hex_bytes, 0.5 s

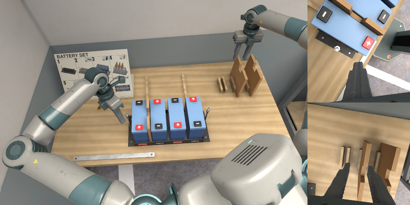R 423 850 836, -1 100 -1, 100 1 4, 42. L -195 835 456, 20 97 -16, 66 -26 -71, 0. Base. Camera 1072, -5 84 55, 100 6 0

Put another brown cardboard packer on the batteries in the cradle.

82C86C805800800800AB6800800800800800800FFF800800800
